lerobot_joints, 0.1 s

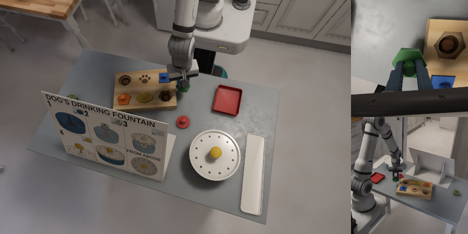R joints 2 19 132 1 29 -30, 437 -10 85, -1 1 -100, 45 -89 -1, 21. Torso joints 539. Base. Camera 831 103 761, -34 -14 -93, -28 96 -5
{"j1.pos": 1.9, "j2.pos": 19.2, "j3.pos": 132.0, "j4.pos": 1.1, "j5.pos": 29.4, "j6.pos": -29.6, "grip.pos": 19, "t1.pos": 538.7, "forward.pos": 0.0, "left.pos": 0.0, "turn_left.pos": 0.0}

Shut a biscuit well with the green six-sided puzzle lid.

{"j1.pos": 6.9, "j2.pos": 22.7, "j3.pos": 126.2, "j4.pos": -0.1, "j5.pos": 31.7, "j6.pos": -34.4, "grip.pos": 13, "t1.pos": 538.7, "forward.pos": 0.1, "left.pos": 0.0, "turn_left.pos": 0.0}
